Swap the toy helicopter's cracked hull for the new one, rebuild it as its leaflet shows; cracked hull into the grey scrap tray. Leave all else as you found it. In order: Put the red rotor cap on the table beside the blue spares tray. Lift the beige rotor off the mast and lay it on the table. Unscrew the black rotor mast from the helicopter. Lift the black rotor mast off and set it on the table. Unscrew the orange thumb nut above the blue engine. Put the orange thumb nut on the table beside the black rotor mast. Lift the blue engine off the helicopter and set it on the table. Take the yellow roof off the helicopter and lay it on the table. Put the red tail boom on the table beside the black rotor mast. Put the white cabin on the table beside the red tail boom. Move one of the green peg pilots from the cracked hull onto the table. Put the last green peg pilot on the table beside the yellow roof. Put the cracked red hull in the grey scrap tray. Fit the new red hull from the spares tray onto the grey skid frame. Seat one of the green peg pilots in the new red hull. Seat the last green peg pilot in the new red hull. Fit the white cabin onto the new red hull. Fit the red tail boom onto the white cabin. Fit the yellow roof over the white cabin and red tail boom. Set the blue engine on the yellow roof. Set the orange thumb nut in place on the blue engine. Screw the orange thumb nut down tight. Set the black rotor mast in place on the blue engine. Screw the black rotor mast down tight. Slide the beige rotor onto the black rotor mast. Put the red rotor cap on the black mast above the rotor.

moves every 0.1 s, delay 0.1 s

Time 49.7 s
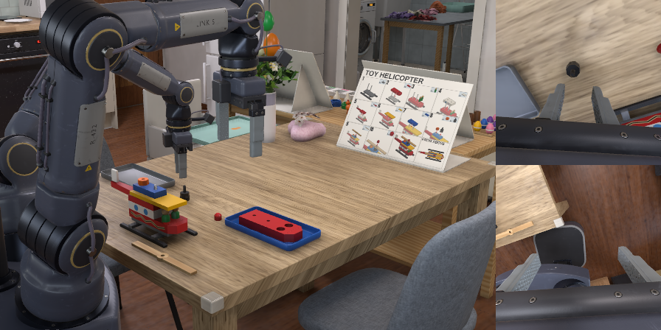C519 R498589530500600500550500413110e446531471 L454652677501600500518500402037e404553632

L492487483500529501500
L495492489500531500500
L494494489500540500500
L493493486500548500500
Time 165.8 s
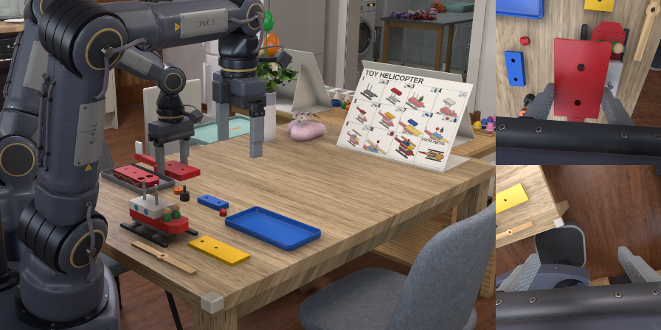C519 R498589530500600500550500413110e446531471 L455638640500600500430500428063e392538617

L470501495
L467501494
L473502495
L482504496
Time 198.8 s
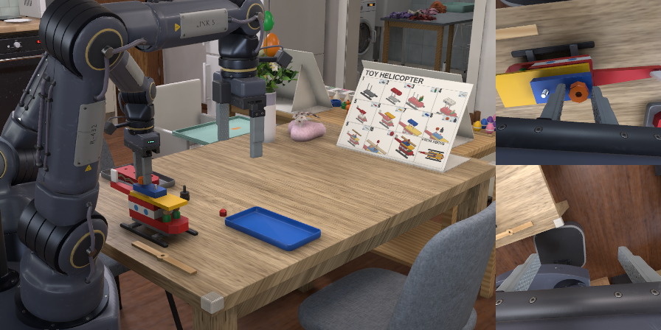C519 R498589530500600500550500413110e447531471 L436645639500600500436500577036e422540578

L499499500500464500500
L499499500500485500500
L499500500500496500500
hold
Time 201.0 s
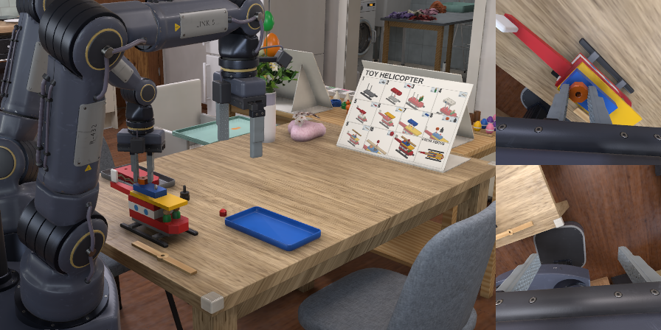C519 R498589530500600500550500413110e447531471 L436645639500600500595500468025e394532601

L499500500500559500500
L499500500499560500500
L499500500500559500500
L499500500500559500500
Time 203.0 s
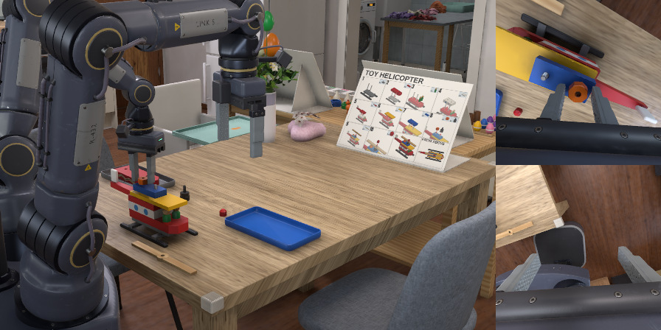C519 R498589530500600500550500413110e447531471 L436645639500600500409500541036e383535613

hold
hold
hold
L499499499500475500500
L499499499500450500500
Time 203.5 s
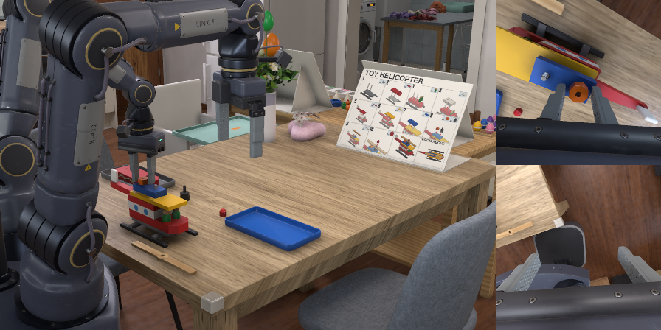C519 R498589530500600500550500413110e447531471 L436645639500600500409500541036e383535613

L499499499500441500500
L499500499500441500500e508498493
L499500500500440500500
L500499500500440500500
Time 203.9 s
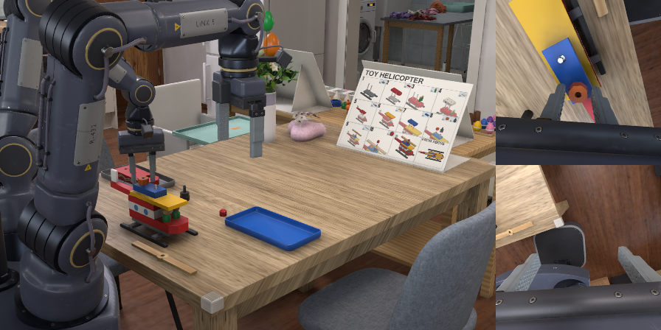C519 R498589530500600500550500413110e447531471 L436646639500600500412500453036e386534610

L500499500500440500500
L500499499500440500500
L499499499500441500500
L499500499500442500500
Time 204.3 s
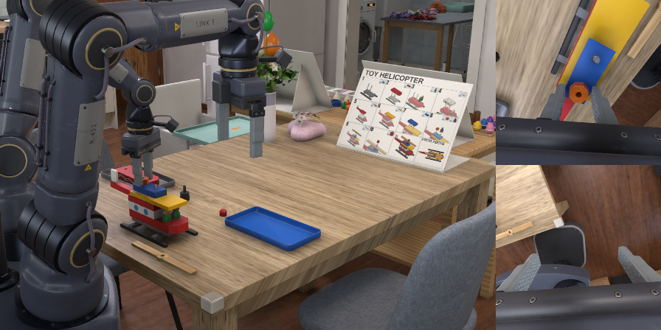C519 R498589530500600500550500413110e447531471 L436645639500600500482500402036e388533607

L499500499500441500500e511498490
L499499500500441500500
L500499500500442500500
L499500500500440500500
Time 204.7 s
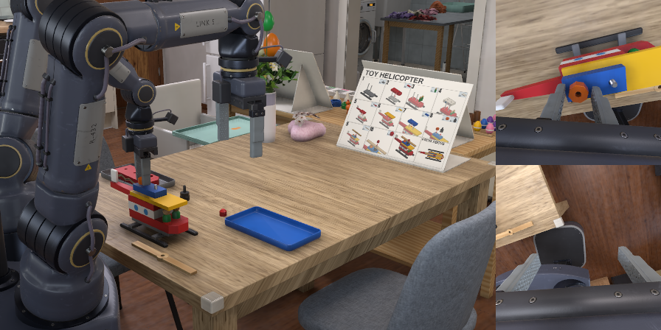C519 R498589530500600500550500413110e447531471 L436645639500600500556500417036e391532604

L499499499500441500500
L499499499500442500500
L500499499500441500500
L500500500500441500500e520501483
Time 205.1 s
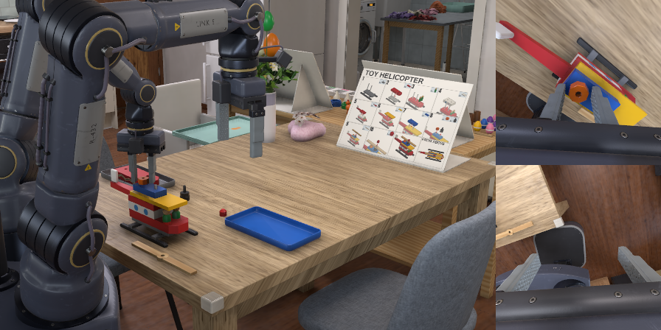C519 R498589530500600500550500413110e447531471 L436645639500600500600500504036e398532598

L499500500500442500500
L499499499500440500500
L499499499500441500500
L499500499500441500500
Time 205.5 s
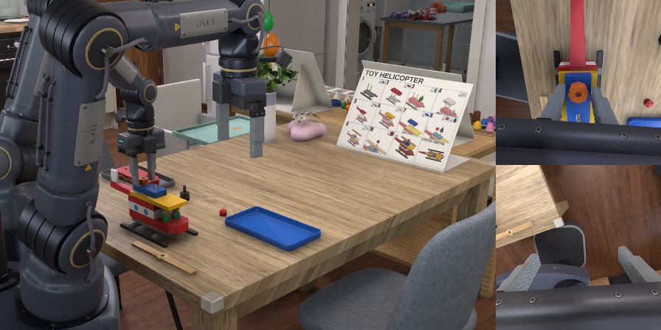C519 R498589530500600500550500413110e447531471 L436645639500600500569500573036e404532592

L499500500500441500500
L499499500500442500500
L500499500500442500500
L499500500500440500500
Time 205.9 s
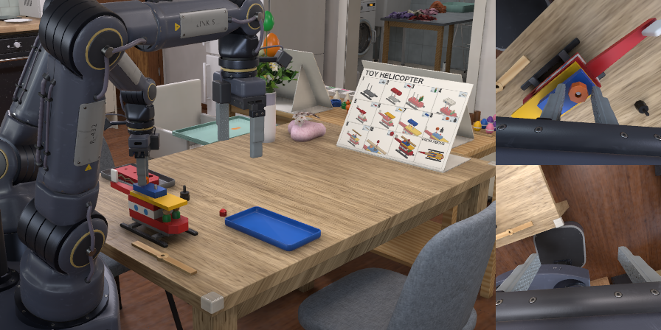C519 R498589530500600500550500413110e447531471 L436645639500600500476500597036e418537581

L499500499500441500500
L499500499500446500479
L499500500500463500500
L499499500500485500500
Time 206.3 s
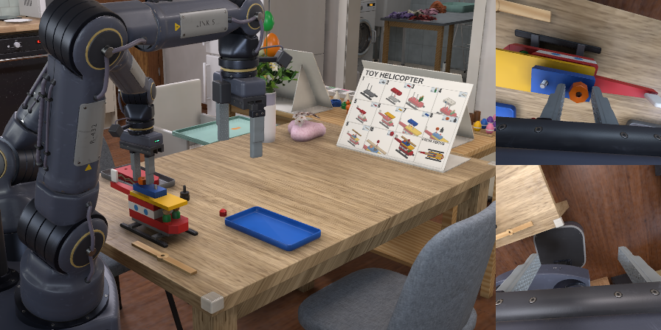C519 R498589530500600500550500413110e447531471 L436645639500600500415500553036e427543575

L499499500
L499499500500500500500
hold
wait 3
L499499500500525500500
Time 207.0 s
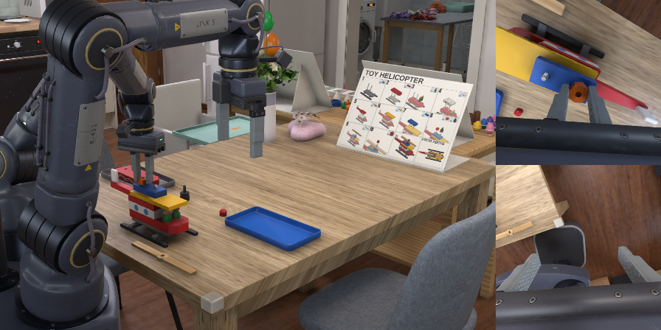C519 R498589530500600500550500413110e446531471 L436645639500600500409500541025e429545573

L499499500500549500500
L499499500500558500500
L499500500500559500500
L499500500500558500500
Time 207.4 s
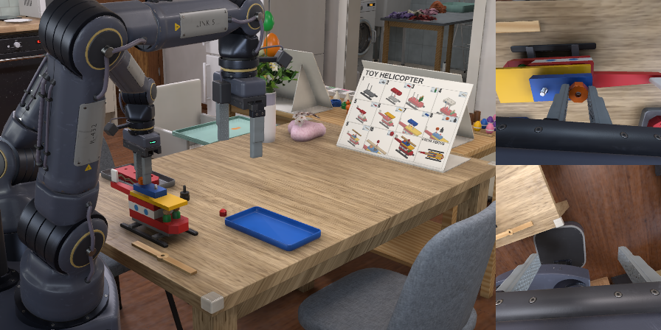C519 R498589530500600500550500413110e446531471 L436645639500600500447500585025e421539579

L499500500500560499500
L499500500500560499500
L499500500500558499500
L499500500500558499500
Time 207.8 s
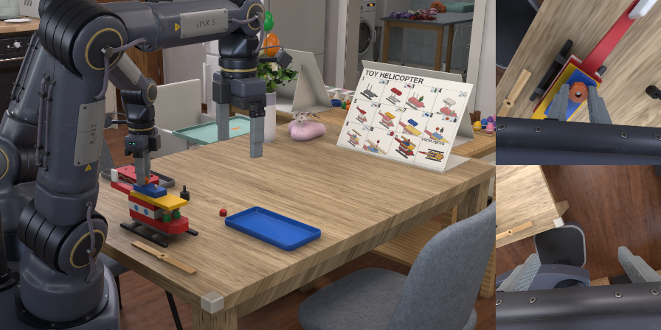C519 R498589530500600500550500413110e447531471 L436645639500600500534500594025e410534587

L499500500499559500500
L499500500499560500500
L499500500500558499500
L499500500500559500500
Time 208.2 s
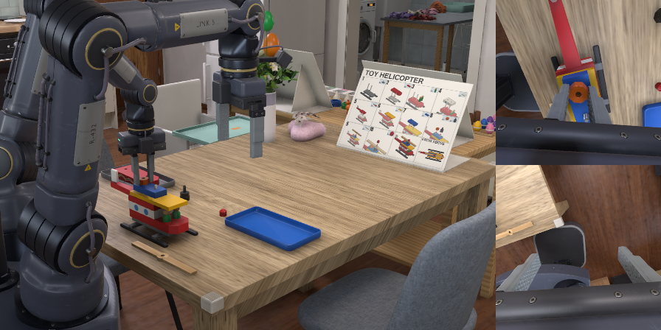C519 R498589530500600500550500413110e447531471 L436645639500600500597500523025e398532598

L499500500500558500500
L499500500499560500500
L499500500499560500500
L499500500500560500500
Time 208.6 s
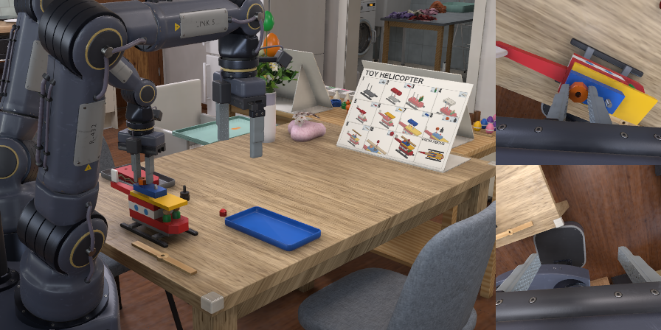C519 R498589530500600500550500413110e447531471 L436645639500600500579500439025e392532604

L499500499500560499500
L499500500499559500500e494502506
L499500500499559500500
L499500499500560500500
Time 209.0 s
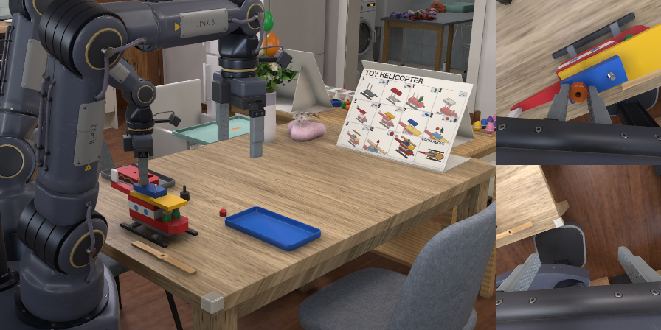C519 R498589530500600500550500413110e447531471 L436646639500600500502500400025e388533607

L499500499500559500500
L499500499500560500500
L499500500500559500500
L499500500500560500500
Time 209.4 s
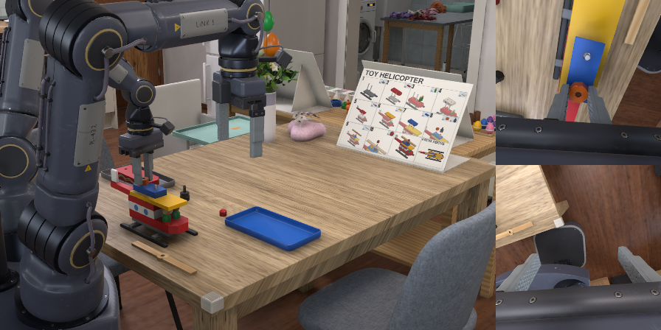C519 R498589530500600500550500413110e447531471 L436646639500600500431500427025e386534610

L499500500500559500500
L499500500500559500500
L499500500500556500511
L499500500500537500500
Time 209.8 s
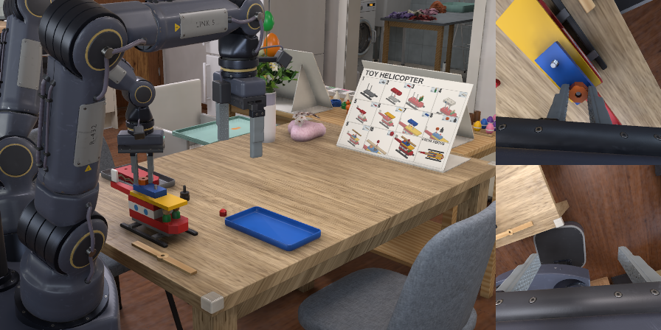C519 R498589530500600500550500413110e447531471 L436646639500600500400500507025e383535612

L499500500500516500500
hold
L500499499500501500500
hold
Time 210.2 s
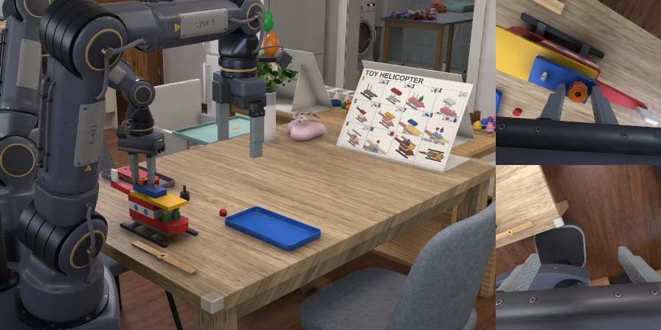C519 R498589530500600500550500413110e447531471 L436646639500600500409500541036e383535613

hold
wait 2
L499500499500475500500
L499500499500450500500
L499499499500441500500e508497493
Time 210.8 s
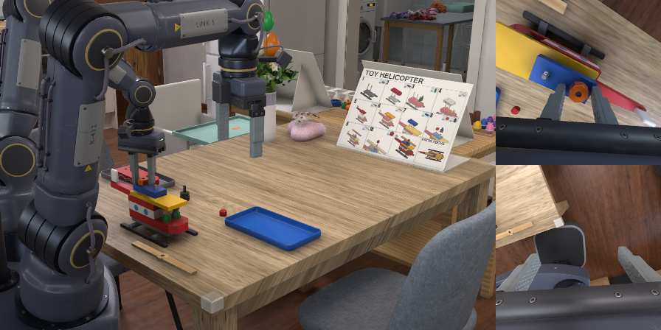C519 R498589530500600500550500413110e447531471 L436646639500600500404500528036e383535613

L499499499500442500500
L500499500500440500500
L499499500500441500500
L499499500500442500500
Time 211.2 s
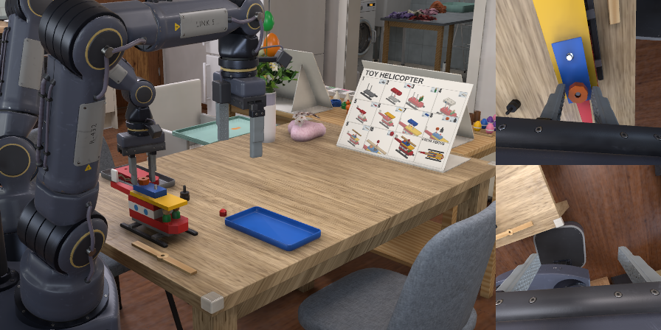C519 R498589530500600500550500413110e447531471 L436646639500600500425500434036e386534610

L499500499500440500500
L500500499500439500500
L500499499500441501500
L499499500500442500500e511498490
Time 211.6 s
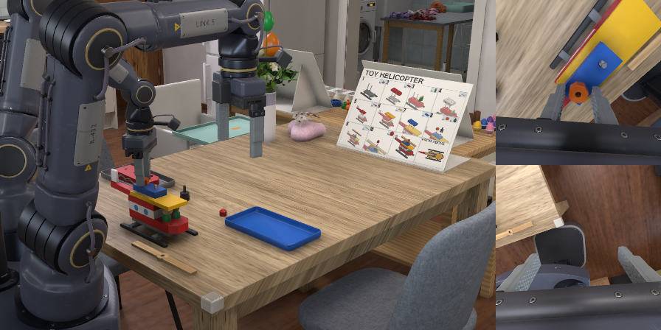C519 R498589530500600500550500413110e447531471 L436646639500600500505500400036e389533607

L499499500500441500500
L499499499500441500500
L499500499500442500500
L499500499500442500500
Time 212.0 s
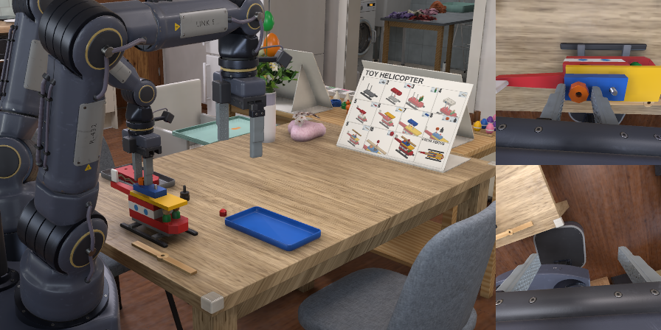C519 R498589530500600500550500413110e447531471 L436646639500600500574500432036e392532603

L500499500500442500500
L500499500500441500500
L499500499500440500500e519501483
L499500499500440500500
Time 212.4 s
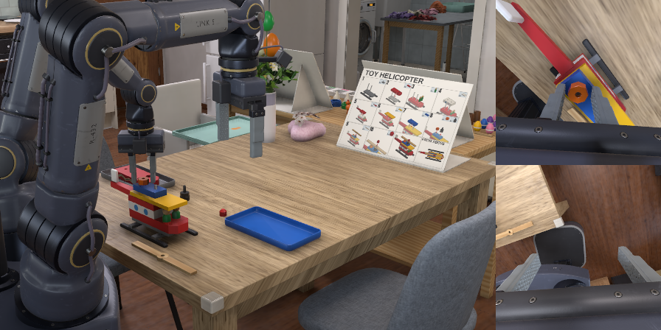C519 R498589530500600500550500413110e447531471 L436646639500600500597500525036e400532596

L499499499500441500500
L499499500500441500500
L499499500500441500500
L500500499500441500500
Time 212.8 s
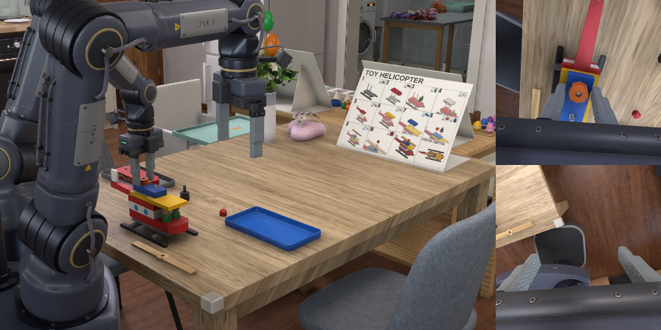C519 R498589530500600500550500413110e447531471 L436646639500600500541500591036e409534588

L500500499500441500500
L499500500500440500500
L499499500500441500500
L499499500500441501500
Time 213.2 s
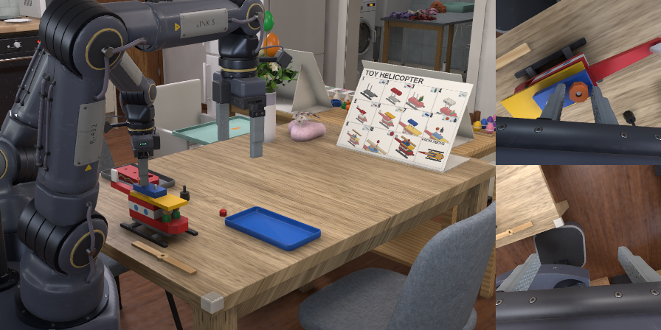C519 R498589530500600500550500413110e447531471 L436646639500600500465500594036e418537581

L499500499500446501479
L499500500500464500500
L499500500500484500500
L499499500500496500500
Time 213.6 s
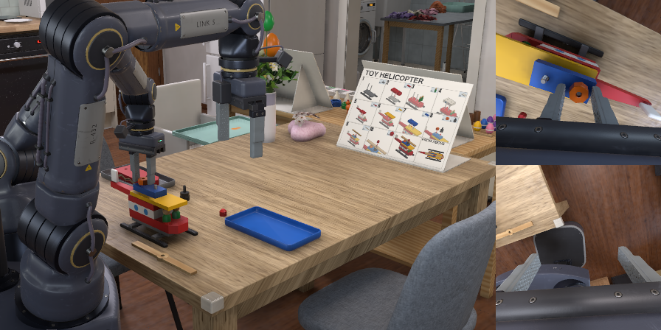C519 R498589530500600500550500413110e447531471 L436646639500600500411500545036e429544574

hold
hold
hold
hold
L499499499500523500500
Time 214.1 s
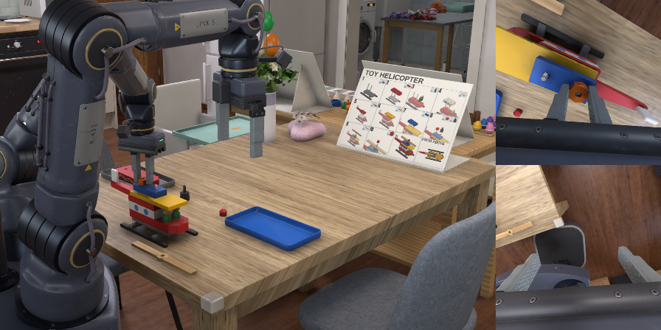C519 R498589530500600500550500413110e446531471 L436646639500600500409500541025e429545574

L499500499500545500500
L499500500500554499500
L499500500500555499500
L499500500500554500500
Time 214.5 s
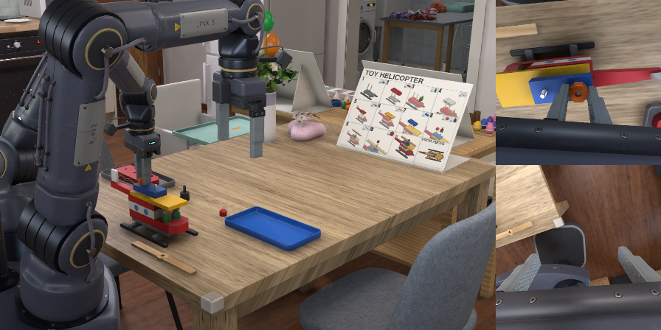C519 R498589530500600500550500413110e446531471 L436646639500600500461500592025e419538580

L499500500500554500500
L499500500499555499500
L499500500499555499500
L499500500500554500500
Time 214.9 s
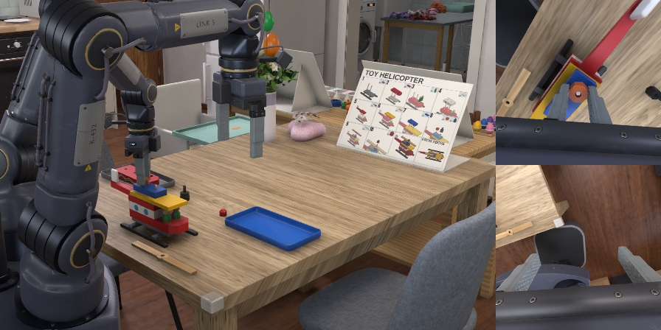C519 R498589530500600500550500413110e447531471 L436646639500600500531500595025e411534587

L499500500500555500500
L499500500500553500500
L499500500500554500500
L499500500500555500500
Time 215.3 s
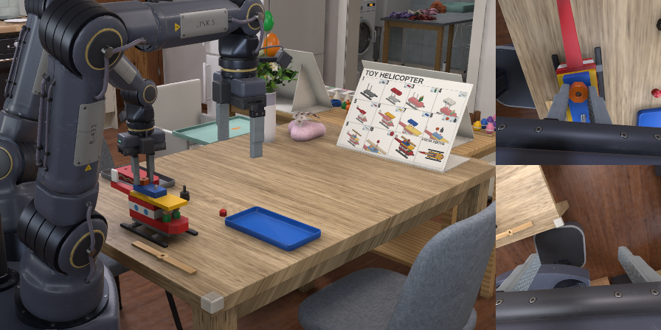C519 R498589530500600500550500413110e447531471 L436646639500600500595500532025e400532596

L499500500500554500500
L499500500500554500500
L499500500499555500500
L499500500499554500500
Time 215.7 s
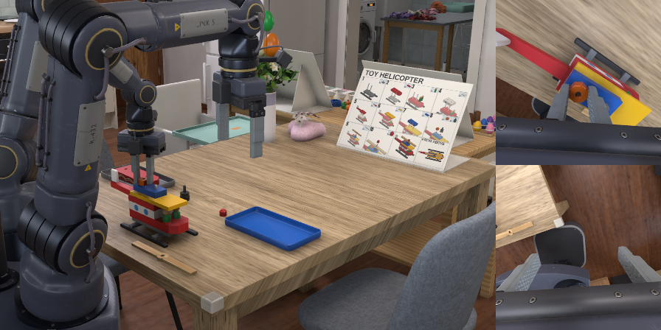C519 R498589530500600500550500413110e447531471 L436646639500600500588500453025e393532603

L499500500500554500500
L499500500500555499500
L499500500500555499500
L499500500500554500500
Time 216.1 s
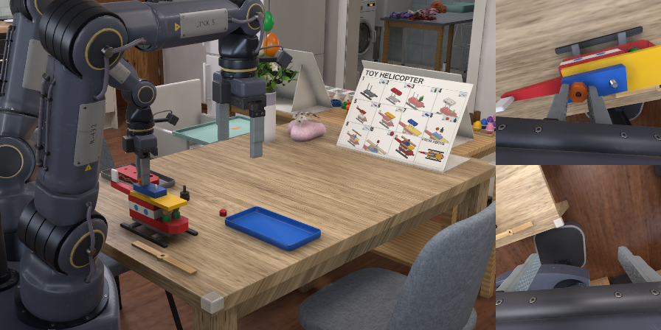C519 R498589530500600500550500413110e447531471 L436646639500600500526500403025e389533607

L499500500500555500500
L499500500500555500500
L499500500500554500500e498502504
L499500500500556500500
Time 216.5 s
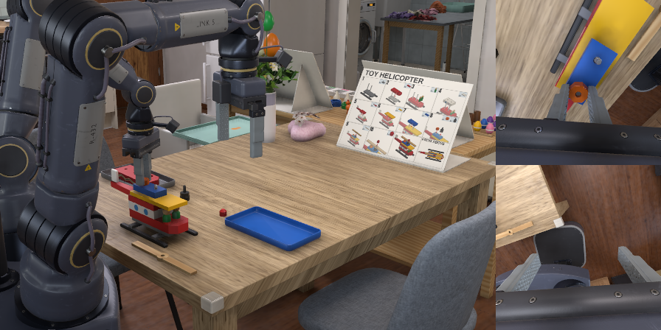C519 R498589530500600500550500413110e447531471 L436646639500600500447500415025e387534609

L499501500500557500500
L499501500500557500500
L499502500500554500500
L499502500500542500500
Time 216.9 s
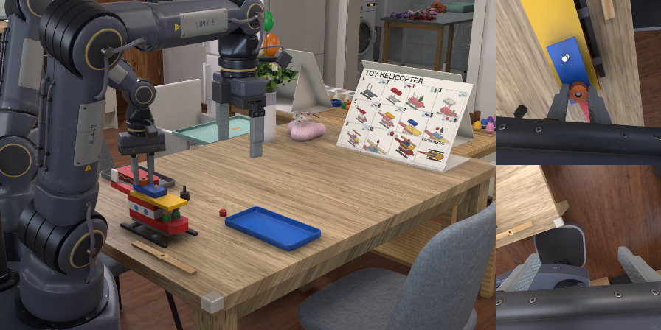C519 R498589530500600500550500413110e447531471 L436646639500600500403500474025e385534611

L499502500500526500500
L499502500500519500500
L499502500500516500500
L499502500500512500500
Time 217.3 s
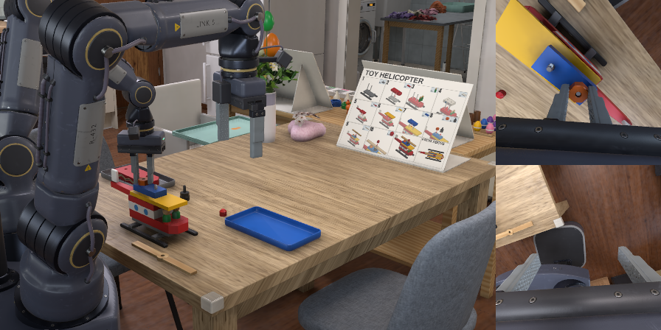C519 R498589530500600500550500413110e447531471 L436646639500600500401500517025e384535613

L499502500500508500500
L499502500500506500500
L499502500500505500500
L499502500500505500500
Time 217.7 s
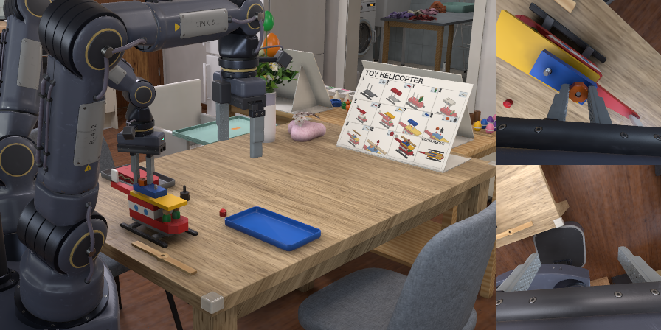C519 R498589530500600500550500413110e447531471 L436646639500600500403500526025e383535613

L499502500500506500500
L499502500500506500500
L499502500500506500500
L499502500500506500500
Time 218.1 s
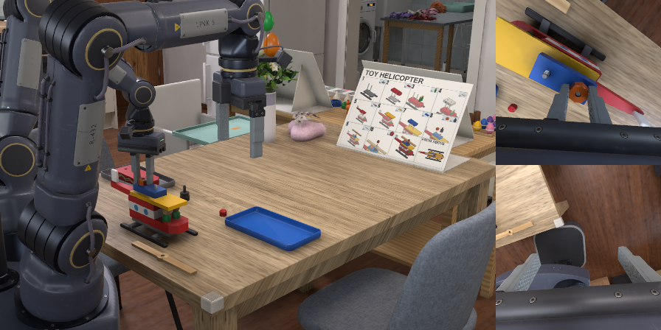C519 R498589530500600500550500413110e447531471 L436646639500600500406500534025e383535613

L499502500500505500500
L499502500500505500500
L499502500500506500500
L499502500500506500500
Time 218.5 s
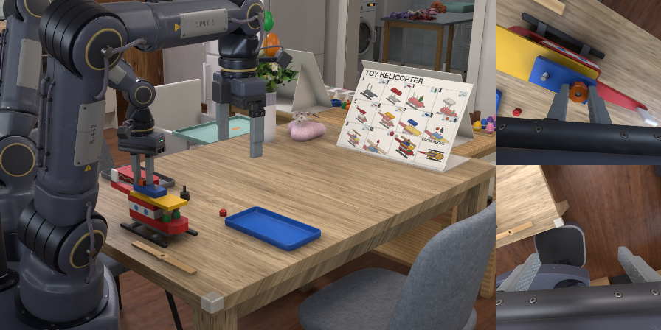C519 R498589530500600500550500413110e447531471 L436646639500600500409500543025e383535614

L499502500500506500500
L499502500500506500500
L499502500500506500500
L499500500500500500500
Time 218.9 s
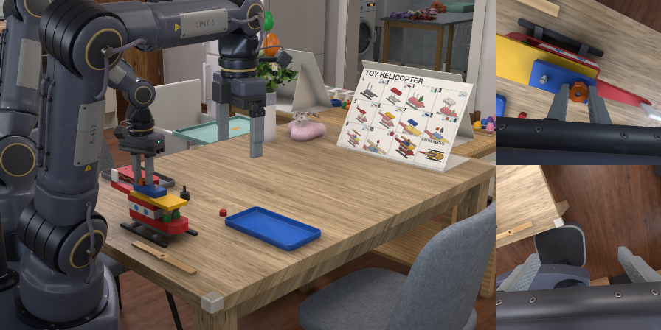C519 R498589530500600500550500413110e447531471 L436646639500600500413500549025e383535614

hold
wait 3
L499500499500499500513
hold
hold
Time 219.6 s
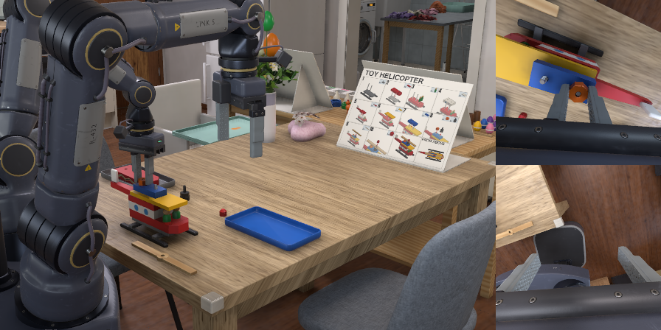C519 R498589530500600500550500413110e447531471 L436646639500600500413500549025e383535614

hold
hold
L500499500
hold
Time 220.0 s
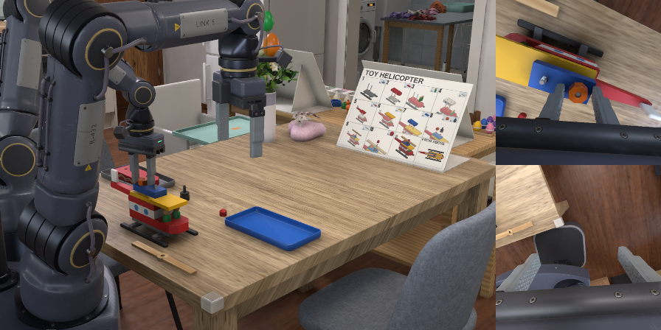C519 R498589530500600500550500413110e447531471 L436646639500600500412500548038e383535614

L499494499
L499488499500499500500
L502482505501490500500
L506478514500478500500
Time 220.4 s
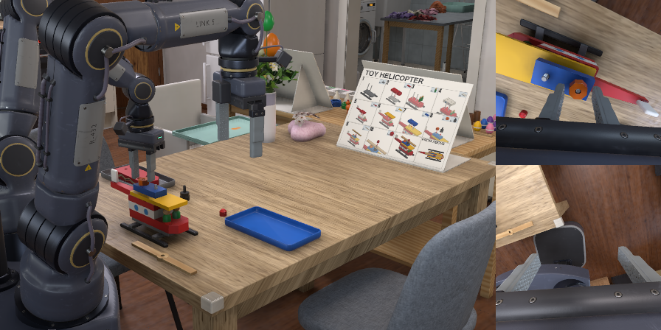C519 R498589530500600500550500413110e447531471 L436643639500600500411500546038e381535613

L508483518500474500500
L508492518500477500500
L507497516500473500500
L506499513500464500500
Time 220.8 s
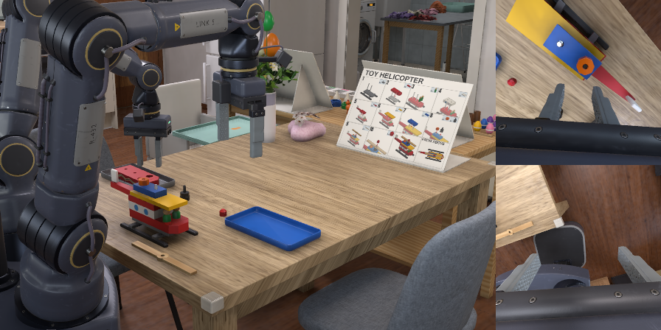C519 R498589530500600500550500413110e447531471 L439637647500600500401500511038e383535613

L505500511500459500500
L505500511501460500500
L506501514501463500500
L509502519500464500500
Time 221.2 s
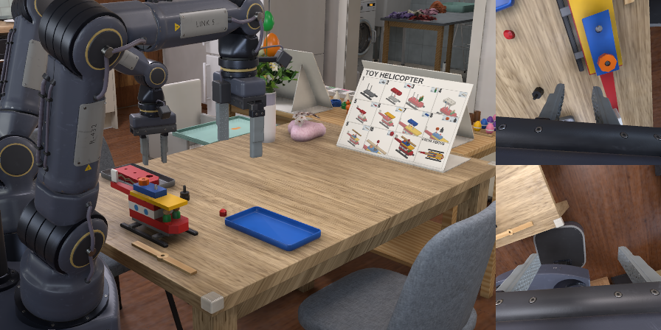C519 R498589530500600500550500413110e446531471 L442637652500600500411500454038e387536614

L510502522500465500500
L509502522500465500500
L509502520500462499500
L509503519501457499500
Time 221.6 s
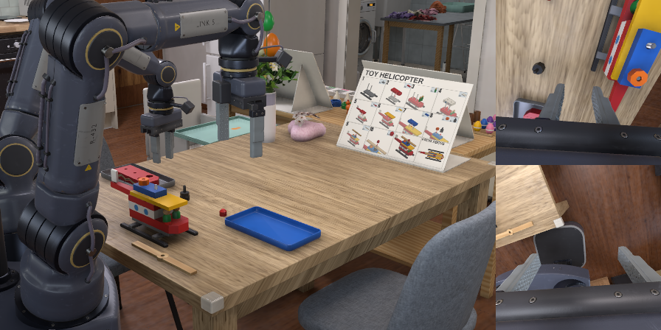C519 R498589530500600500550500413110e446531471 L446638662500600500447500415038e395539617

L509504519501452500500e525508501
L508504519500449500500e527510501
L507504516500453500500
L506505513500458500500
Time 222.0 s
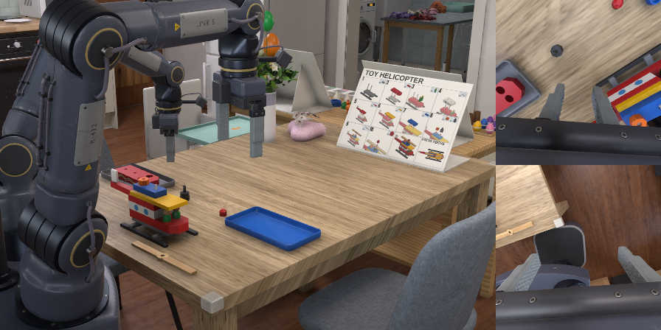C519 R498589530500600500550500413110e446531471 L451641671500600500524500403038e407543618

L507508514500462500500
L508512518500466500500
L509521521500462500500
L509530521500455500500
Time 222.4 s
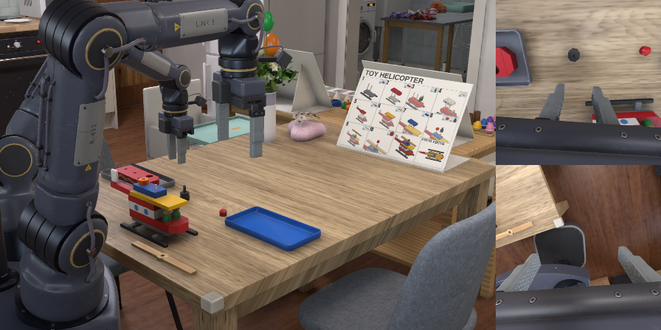C519 R498589530500600500550500413110e446531471 L454646678500600499572500431038e416551621

L507532516501457500500
L503527508501466500500
L500518502501479499500
L499506500500492499500
